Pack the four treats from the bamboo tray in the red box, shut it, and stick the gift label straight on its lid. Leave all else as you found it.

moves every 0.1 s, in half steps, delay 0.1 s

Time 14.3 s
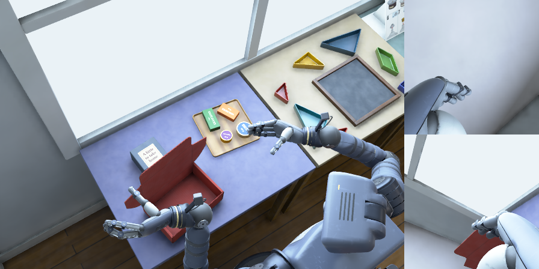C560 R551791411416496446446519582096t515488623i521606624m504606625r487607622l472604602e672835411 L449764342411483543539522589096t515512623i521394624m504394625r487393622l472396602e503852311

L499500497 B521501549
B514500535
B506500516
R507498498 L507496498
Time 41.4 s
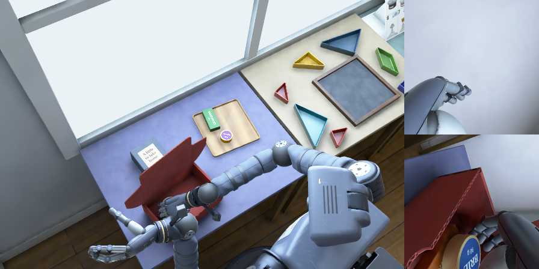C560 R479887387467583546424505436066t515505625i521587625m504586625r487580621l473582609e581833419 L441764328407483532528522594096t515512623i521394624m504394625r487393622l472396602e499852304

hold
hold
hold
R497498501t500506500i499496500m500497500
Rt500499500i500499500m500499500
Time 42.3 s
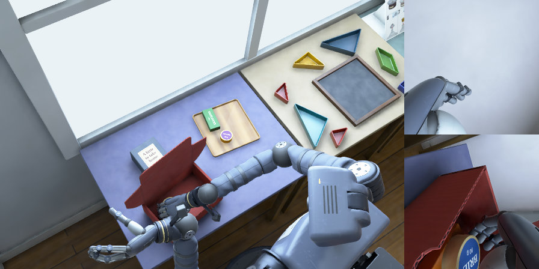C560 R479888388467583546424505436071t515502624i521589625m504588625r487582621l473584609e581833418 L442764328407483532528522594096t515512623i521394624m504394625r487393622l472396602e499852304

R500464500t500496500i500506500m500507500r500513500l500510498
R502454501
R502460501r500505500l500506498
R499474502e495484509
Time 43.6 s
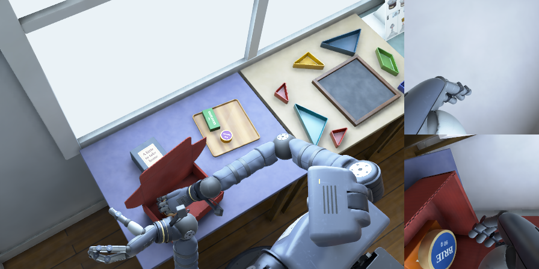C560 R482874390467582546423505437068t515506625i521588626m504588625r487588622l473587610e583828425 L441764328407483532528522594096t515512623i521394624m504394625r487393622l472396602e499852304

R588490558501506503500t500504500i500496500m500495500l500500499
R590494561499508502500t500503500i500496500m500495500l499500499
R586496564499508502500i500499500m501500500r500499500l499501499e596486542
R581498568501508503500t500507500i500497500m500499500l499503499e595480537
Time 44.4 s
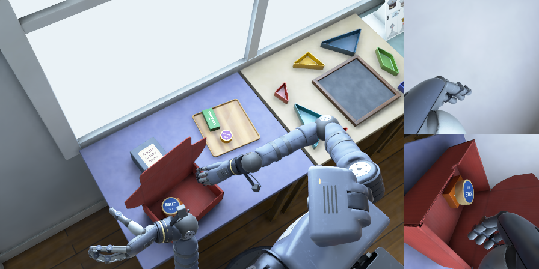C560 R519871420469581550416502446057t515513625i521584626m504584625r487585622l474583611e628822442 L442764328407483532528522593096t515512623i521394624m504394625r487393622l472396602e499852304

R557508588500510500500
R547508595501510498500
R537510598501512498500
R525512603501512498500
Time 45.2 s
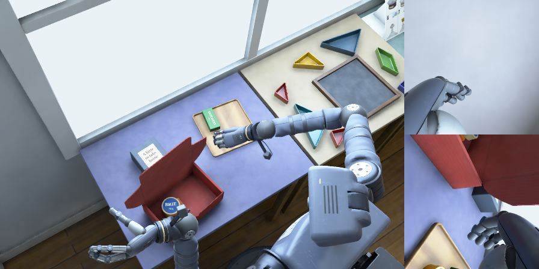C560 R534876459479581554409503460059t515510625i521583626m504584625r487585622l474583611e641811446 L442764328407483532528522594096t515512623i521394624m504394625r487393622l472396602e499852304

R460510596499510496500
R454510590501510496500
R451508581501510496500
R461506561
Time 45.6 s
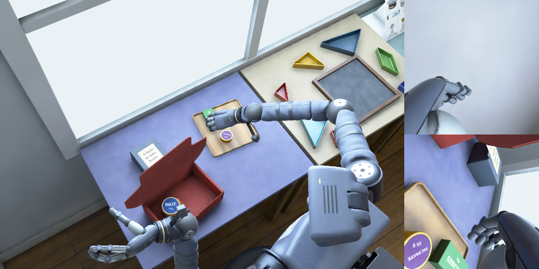C560 R526878481486582555406506467059t515510625i521583626m504584625r487585622l474583611e627808448 L442764328407483532528522594096t515512623i521394624m504394625r487393622l472396602e499852304

R475504538501504498500
R490502518
hold
hold
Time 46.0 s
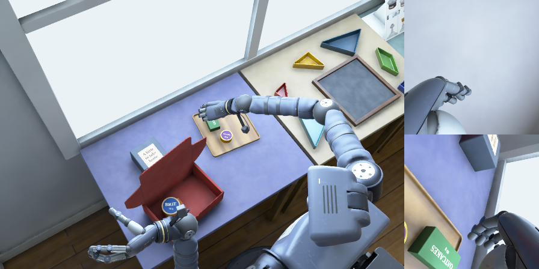C560 R520879490489583555405508470059t515510625i521583626m504584625r487585622l474583611e617808448 L441764328407483532528522594096t515512623i521394624m504394625r487393622l472396602e499852304

hold
R500506500
R499516502
R497528503
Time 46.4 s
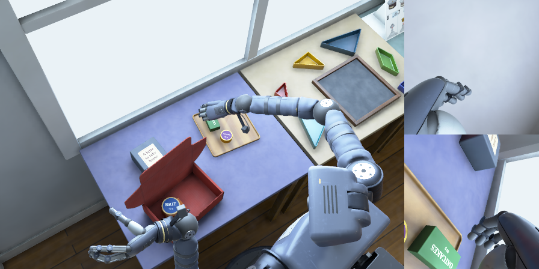C560 R520879490489582556405508470059t515510625i521583626m504584625r487585622l474583611e617808448 L442764328407483532528522594096t515512623i521394624m504394625r487393622l472396602e499852304

R496540505
R498544506
R499542504
R501536504
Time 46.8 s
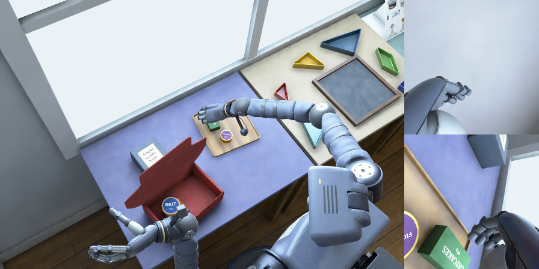C560 R519887491489582556405508470059t515510625i521583626m504584625r487585622l474583611e614812446 L442764328407483532528522594096t515512623i521394624m504394625r487393622l472396602e499852304

R499528502
R500518500
R499510497
hold
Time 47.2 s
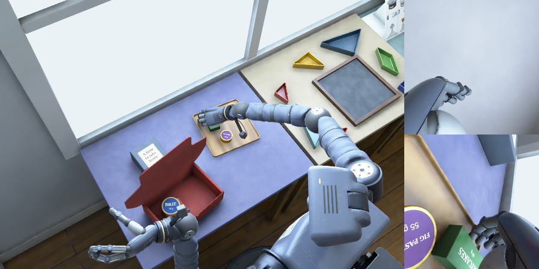C560 R519893492489582556405508470059t515510625i521583626m504584625r487585622l474583611e611816444 L442764328407483532528522594096t515512623i521394624m504394625r487393622l472396602e499852304

hold
hold
Rt500505500i500495500m500495500r500495500l499503498
Rl499503498
Rm500495500r500495500l499503498
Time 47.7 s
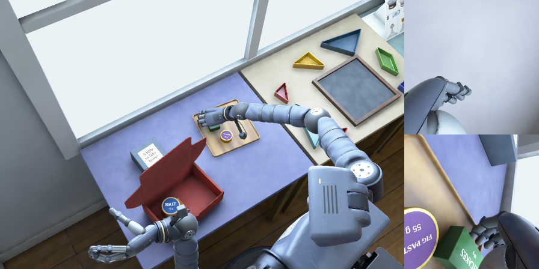C560 R519894491489582556405508470057t515511625i521583626m504583625r487584622l474583611e611816444 L442764328407483532528522594096t515512623i521394624m504394625r487393622l472396602e499852304

Rt500504500i500495500m500495500r500495500l499503498
Rt500504500i500495500m500495500r500495500l499503498
Rt500504500i500494500m500495500r500495500l499507498
Rt500501500i500499500m500499500r500494500l499508498
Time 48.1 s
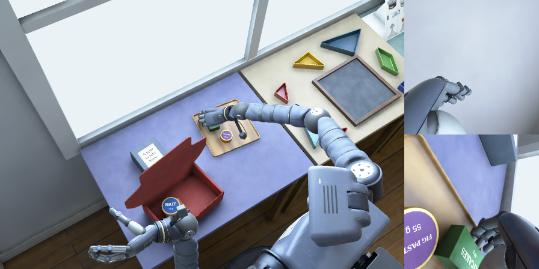C560 R519894491489582556405508470046t515515625i521576626m504577626r487577622l474582611e611816444 L442764328407483532528522594096t515512623i521394624m504394625r487393622l472396602e499852304

Rt500506499i500498499
Rt501511498i500496499m500499499
Rt501512498i500494499m500497499
Rt500511498i500492499m500495499r500499500
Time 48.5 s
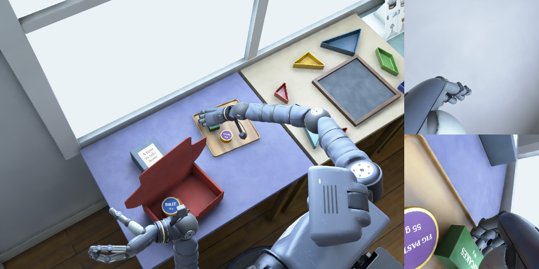C560 R519894491489582556405508470044t515517624i521576625m504576626r487571622l473590609e611816444 L442764328407483532528522594096t515512623i521394624m504394625r487393622l472396602e499852304

Rr500498500
hold
hold
R500488500
R501474498e509480511
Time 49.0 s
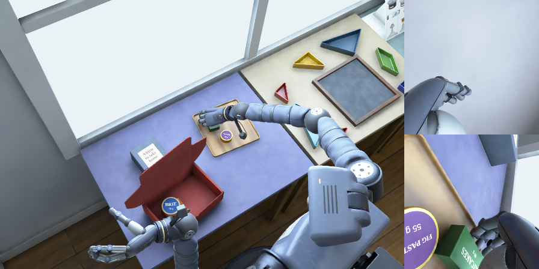C560 R519894491489582556405508470043t515517624i521575625m504575625r487570622l473590609e611816444 L442764328407483532528522594096t515512623i521394624m504394625r487393622l472396602e499852304

R501450496
R506432489r500498499
R519434466499496502500
R535450438499492502500
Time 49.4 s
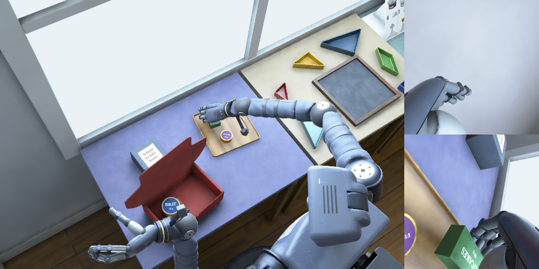C560 R520883490489582556405507470043t515517624i521575625m504575625r487570622l473590609e615810447 L441764328407483532528522594096t515512623i521394624m504394625r487393622l472396602e499852304

R544466418499488502500
R544480405499488504500
R539486399499488504500
R532486397499488502500
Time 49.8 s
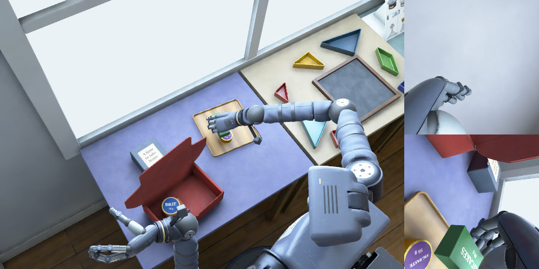C560 R530876469481582554408505461043t515517624i521575625m504575625r487570622l472590609e635808448 L442764328407483532528522594096t515512623i521394624m504394625r487393622l472396602e499852304

R520484395500488500500
R509486394500486500500
R499486394498486499500
R488484395498488499500
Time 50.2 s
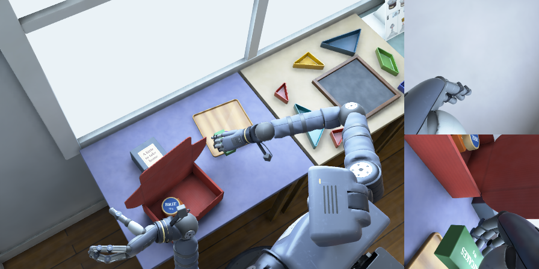C560 R532873449476582553412505453043t515517624i521575625m504575625r487570622l473590609e640810446 L442764328407483532528522594096t515512623i521394624m504394625r487393622l472396602e499852304

R475484397500488500500e465516499
R463486402501488498500e448520500
R450484408499488497500e430524496
R438484414499488497500e416524492
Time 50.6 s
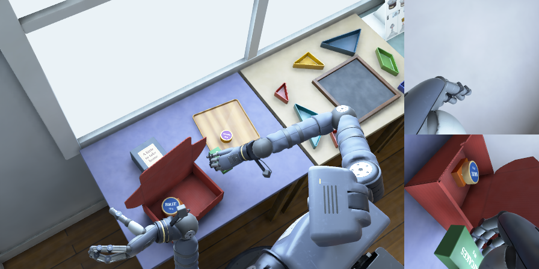C560 R526869427472582550416505446043t515517624i521575625m504575625r487570622l473590609e634814446 L442764328407483532528522594096t515512623i521394624m504394625r487393622l472396602e499852304

R428484424501490498500e404518490
R422488430501490498500
R415492439501492498500
R418502448501492498500
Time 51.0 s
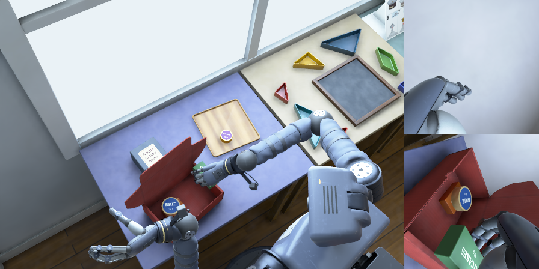C560 R507866409470582548421507439043t515517624i521575625m504575625r487570622l472590609e608819442 L442764328407483532528522594096t515512623i521394624m504394625r487393622l472396602e499852304

R440530464501494498500
R466560481
R486574491500498500500
R498576499
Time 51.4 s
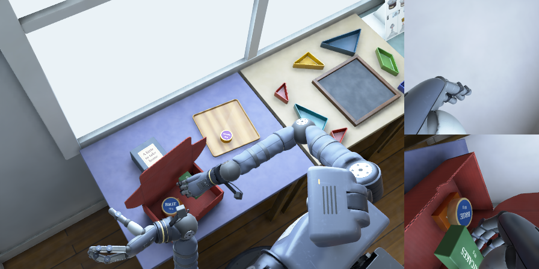C560 R498875404470583548423508437043t515517624i521575625m504575625r487570622l472590609e599823437 L441764328407483532528522594096t515512623i521394624m504394625r487393622l472396602e499852304

R502576501
R502572501
R501554498
R501534498
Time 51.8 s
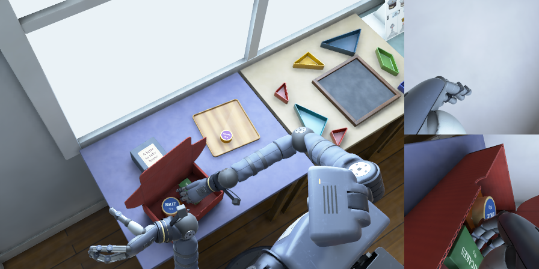C560 R498892404470583547423508437043t515517624i521575625m504575625r487570621l472590609e600832431 L441764328407483532528522594096t515512623i521394624m504394625r487393622l472396602e499852304

R500518500
R502510501
hold
hold
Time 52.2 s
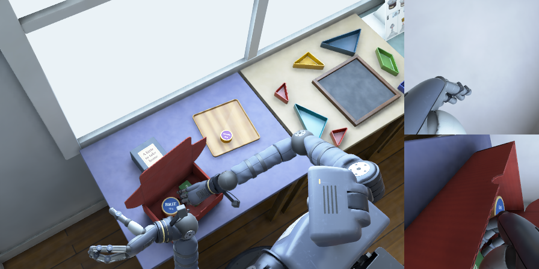C560 R498894404470583547423508437043t515517624i521575625m504575625r487570621l472590609e600833430 L442764328407483532528522594096t515512623i521394624m504394625r487393622l472396602e499852304

hold
R500500500t500506500i500497500m500498500r500499500
Rt500499500i500499500m500499500r500499500
R499500497t500499500i500502500m500502500r500502500l500501499
Rt500498500i500503500m500503500r500503500l500503499
R500492500t500497500i500504500m500505500r500505500l500504498
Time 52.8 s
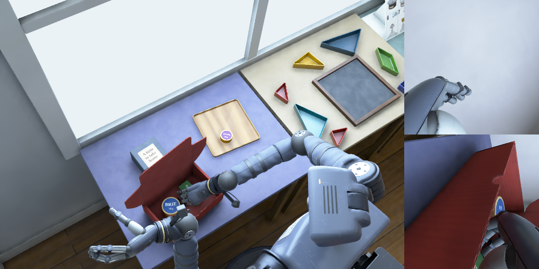C560 R498894404469583547423508437047t515515624i521577625m504577626r487571622l473590609e600833430 L442764328407483532528522594096t515512623i521394624m504394625r487393622l472396602e499852304

R502480501t500494500i500507500m500507500r500511500l499507497
R500464500t500496500r500511500l500504499e497478516
R500454500l500501500
R500458500l500498501
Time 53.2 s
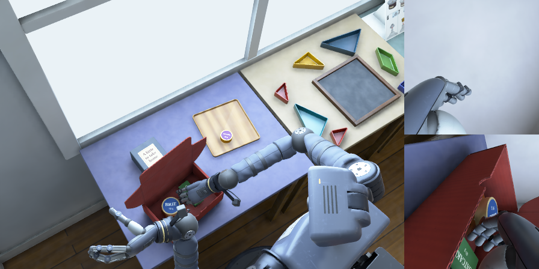C560 R498889404469582547423508437058t515510624i521583626m504583626r487582622l473594607e600831432 L442764328407483532528522594096t515512623i521394624m504394625r487393622l472396602e499852304

R500472500l500496502
hold
Rl499497501
R502500501
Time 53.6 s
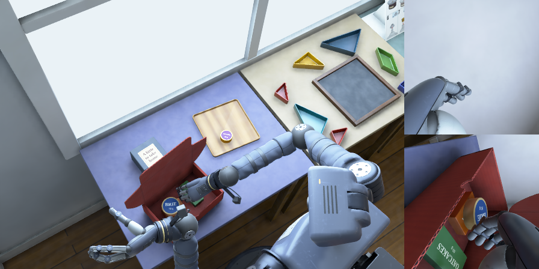C560 R498884404469583547423508437058t515510624i521583625m504584626r487584622l472590609e599828434 L442764328407483532528522594096t515512623i521394624m504394625r487393622l472396602e499852304

hold
R500498500t500497500i500503500m500503500r500504500l501501500
R500490500
R502476501t500497500r500503500
R507454504500502500500
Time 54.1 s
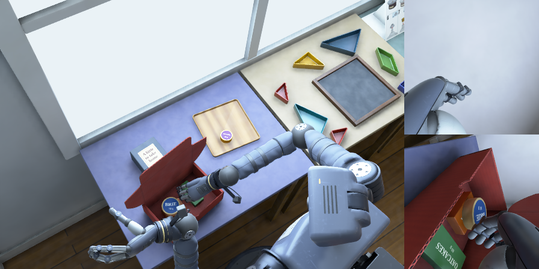C560 R498883404470583547423508437063t515508624i521586626m504586626r487587622l473589609e600827434 L442764328407483532528522594096t515512623i521394624m504394625r487393622l472396602e499852304

R518440510500504500500
R544450525501508503500
R572470543503514505500
R583484555503518505500
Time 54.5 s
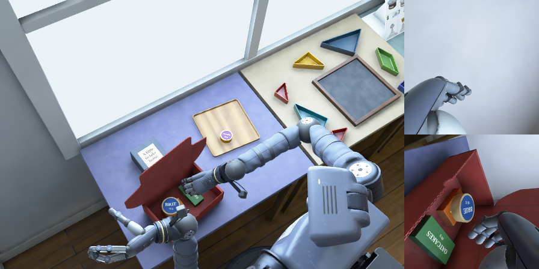C560 R505872408471582549420507440064t515507624i521586625m504586626r487587622l473589609e604824438 L441764328407483532528522594096t515512623i521394624m504394625r487393622l472396602e499852304

R581492560503518505500
R575498567503518505500
R567504570503518505500e585482511
R561508579503518505500
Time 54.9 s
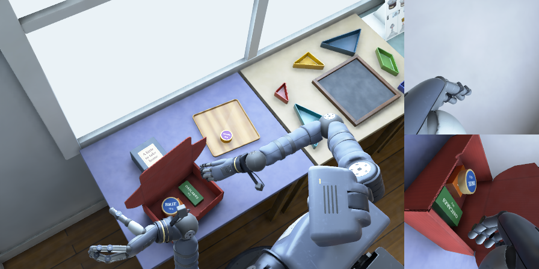C560 R524871423475580555412504453064t515507624i521586625m504586626r487587622l473589609e629821443 L442764328407483532528522594096t515512623i521394624m504394625r487393622l472396602e499852304

R552510584503518505500
R544514590503518503500
R535518591501518503500
R524520594501516503500
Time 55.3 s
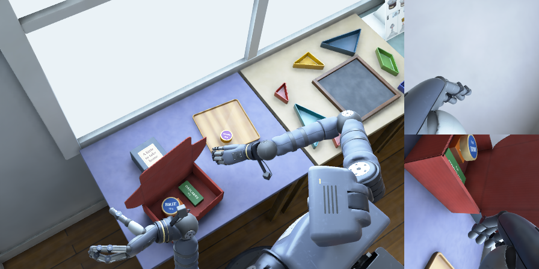C560 R533873440479578559407502464064t515507624i521586625m504586626r487587622l473589609e639818443 L442764328407483532528522594096t515512623i521394624m504394625r487393622l472396602e499852304

R515524595501516503500
R508526593501516503500
R502524583501514503500
R499516561501508503500
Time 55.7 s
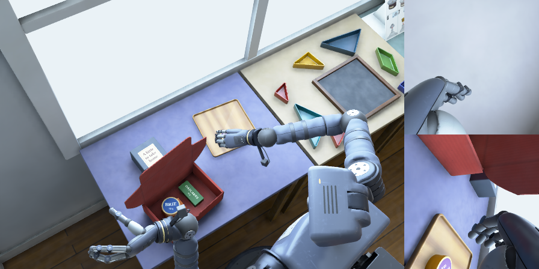C560 R536878461485577561403501475064t515507624i521586625m504586626r487587622l473589609e643817443 L442764328407483532528522594096t515512623i521394624m504394625r487393622l472396602e499852304

R498510537502506501500
R501504517
hold
hold
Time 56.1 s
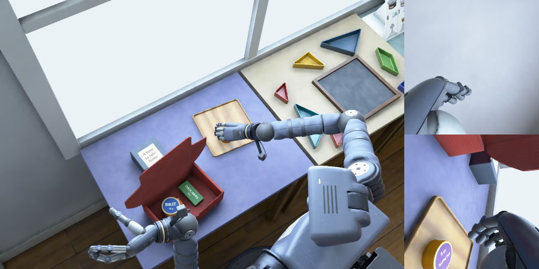C560 R536880468487577563402500479064t515507624i521586625m504586626r487587622l473589609e642818443 L442764328407483532528522594096t515512623i521394624m504394625r487393622l472396602e499852304

hold
R499506502
R499514504
R496528505
R495538509499498502500
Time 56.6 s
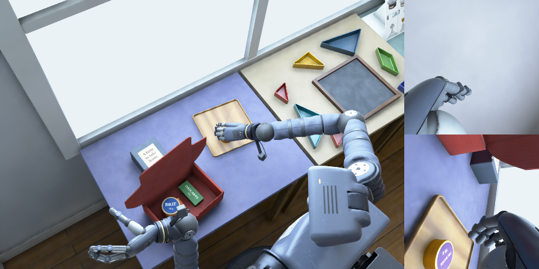C560 R536881468487577563402501479064t515507624i521586625m504586626r487587622l473589609e642818442 L442764328407483532528522594096t515512623i521394624m504394625r487393622l472396602e499852304

R497544510e487516494
R498542508e488516492
R499536504e490518492
R500526500e494516492
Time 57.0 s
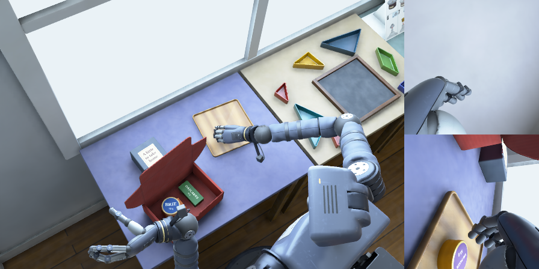C560 R536890470486577562402500478064t515507624i521586625m504586626r487587622l473589609e639822441 L442764328407483532528522594096t515512623i521394624m504394625r487393622l472396602e499852304

R501518498e497510495
R500510500502500501500e497506497
hold
hold
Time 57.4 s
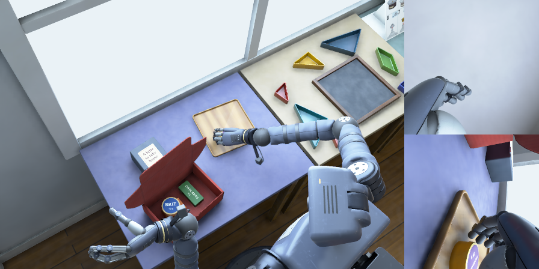C560 R536895470486577563402500478064t515507624i521586625m504586626r487587622l473589609e638824440 L442764328407483532528522594096t515512623i521394624m504394625r487393622l472396602e499852304

hold
Rt500506500i500495500m500495500r500495500l500497500
Rl500497500
Ri500495500m500495500r500495500l499498500
Rt500504500i500495500m500495500r500495500l499501499
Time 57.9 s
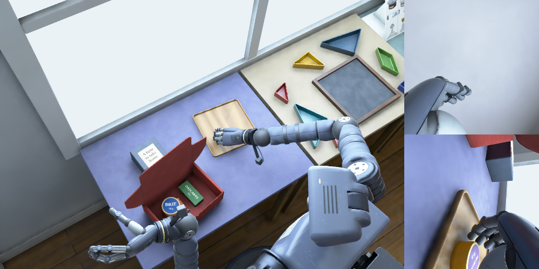C560 R536895470486576563402500478057t515511624i521583626m504583626r487584622l473584610e638824440 L442764328407483532528522594096t515512623i521394624m504394625r487393622l472396602e499852304

Rt500504500i500495500m500495500r500495500l499503498
Rt500504500i500495500m500494500r500495500l499506498
Rt499500500i500499500m500499500r500494500l499509498
Rt500505500i500498500l499508498
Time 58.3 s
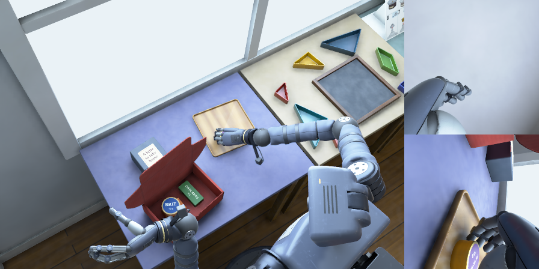C560 R536895470486576563402500478050t515513624i521578626m504578626r487578622l473583611e638824440 L442764328407483532528522594096t515512623i521394624m504394625r487393622l472396602e499852304

Rt500510499i499496499m500499499
Rt501513499i499495499m500497499l500502499
Ri500494499
Ri500492499m500495499r500498500
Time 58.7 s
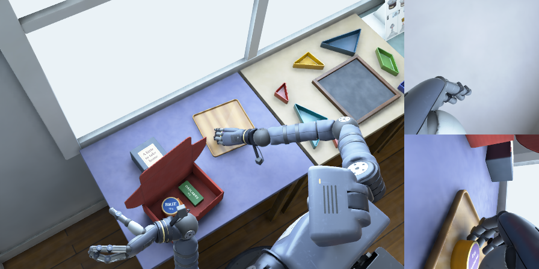C560 R536895470486576563402500478049t515515624i521579625m504578625r487574622l472590609e638824440 L442764328407483532528522594096t515512623i521394624m504394625r487393622l472396602e499852304

Rl500499500
Rl500498501
Rt501511498
R500494500
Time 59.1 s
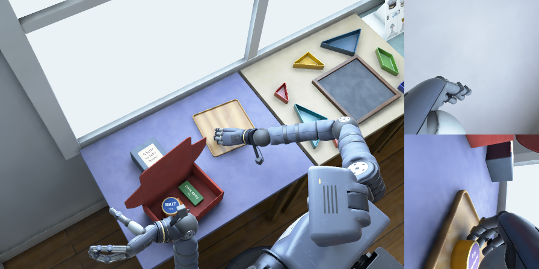C560 R536895470486576563402500478049t515515625i521578625m504578625r487572622l473589609e638824440 L442764328407483532528522594096t515512623i521394624m504394625r487393622l472396602e499852304

R500482500l500501500
R499460497
R499436496
R502432475
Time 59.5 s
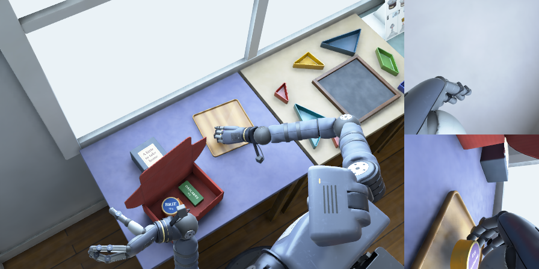C560 R535889470485576563402500478048t516515624i521578625m504578625r487572622l473588609e639822441 L442764328407483532528522594096t515512623i521394624m504394625r487393622l472396602e499852304

R503442440499500502500
R501458412501500503500
R495470399
R484478394
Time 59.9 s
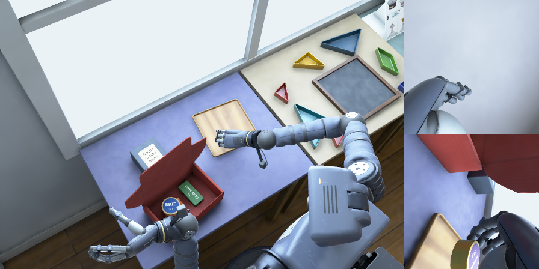C560 R536878456485576563402499478048t516515624i521578625m504578625r487572622l473588609e643820441 L442764328407483532528522594096t515512623i521394624m504394625r487393622l472396602e499852304

R472482394t499511499l500502499e462534488
R460480398e445536488
R449480404e429538485
R441480409e418540482
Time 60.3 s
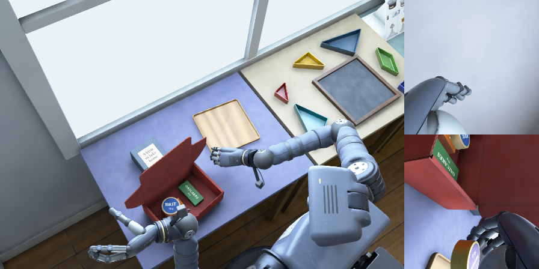C560 R527873431485576563402499478049t515515624i521578625m504578625r487572622l473587610e632829438 L442764328407483532528522594096t515512623i521394624m504394625r487393622l472396602e499852304

R433478415e407536476
R427478421e401528470
R421480426e395520466
R419486432498500499500
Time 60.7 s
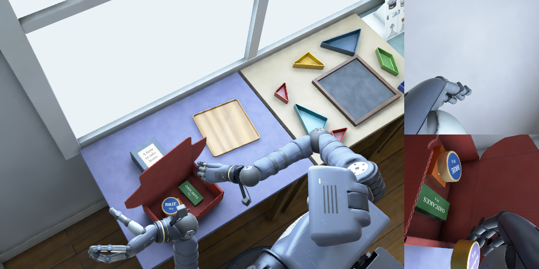C560 R514869416485576563402499478049t515515624i521578625m504578625r487572622l473587610e616834433 L442764328407483532528522594096t515512623i521394624m504394625r487393622l472396602e499852304

R419496438499500497500
R435518454
R464550474
R488574492
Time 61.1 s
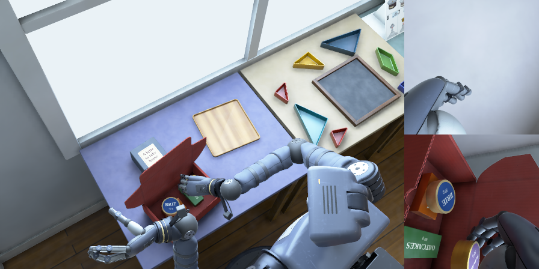C560 R498873404486576563402500478049t515515624i521578625m504578625r487572622l473587610e596839423 L441764328407483532528522594096t515512623i521394624m504394625r487393622l472396602e499852304

R500580500t501512498
R502566501e511516487
R501546498e506508494
R501528498
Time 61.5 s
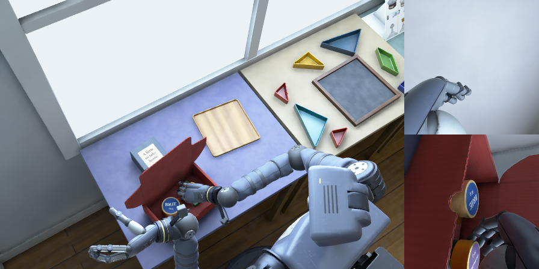C560 R498886404486576563402500478048t515515624i521578625m504578625r487572622l473587610e597842419 L442764328407483532528522594096t515512623i521394624m504394625r487393622l472396602e499852304

R500516500
R500508500
hold
R502500501
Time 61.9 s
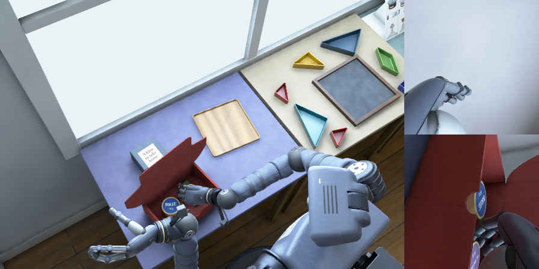C560 R498889404486576563402500478048t515515624i521578625m504578625r487572622l473587610e598843418 L442764328407483532528522594096t515512623i521394624m504394625r487393622l472396602e499852304

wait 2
Rt501506500i500496500m500498500l500501500
R501498498t500499500i500499500m500499500l500500501
Rt500498500i500502500m500502500r500502500l500502500
Rt500498500i500503500m500503500r500503500l500503499
R500490500t500497500i500504500m500505500r500505500l500504498
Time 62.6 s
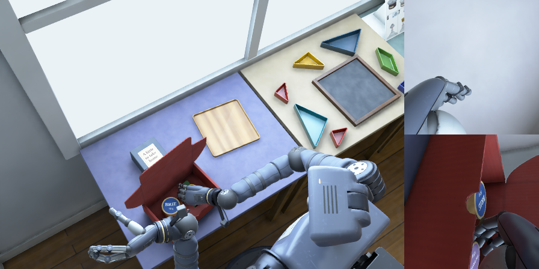C560 R498889403486576563402500478052t515512624i521580625m503579625r487573622l473588610e598843418 L442764328407483532528522594096t515512623i521394624m504394625r487393622l472396602e499852304

R500480500t500494500i500506500m500507500r500511500l500506498
R500464500t500495500r500512500
R500454500t500497500l500502500
R500460500l500498501
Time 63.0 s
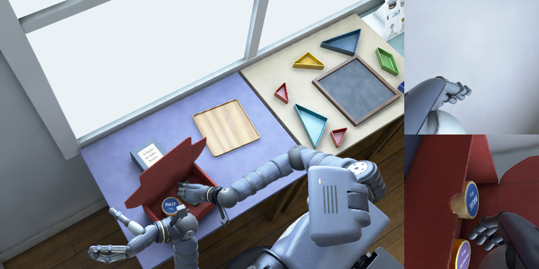C560 R498882403486576563402500478064t515507624i521586625m503586625r487585622l473594607e597842420 L442764328407483532528522594096t515512623i521394624m504394625r487393622l472396602e499852304

R500474500l500496502
R500486500l500495502
Rl500497501
hold
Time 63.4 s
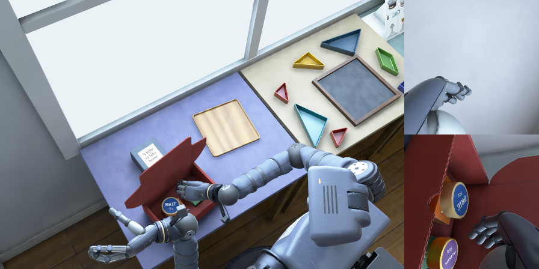C560 R498878403486576563402500478064t515507624i521586625m503586625r487586622l473590609e597841421 L442764328407483532528522594096t515512623i521394624m504394625r487393622l472396602e499852304

hold
R500488500t500510500i500491500m501491500r500492500l500494500 L501504503497500503500t500492501i500508501m500508500r500508500l500506503
R500472500499500502500t500513500i500488500m501488500r500488500l499491499 L501510504493502508500t500489501i500512501m500512500r500512500l500509505
R496448499494508506500t500513500i500488500m500488500r500488500 L500518506488504517500t500488501i500513501m500512500r500512500
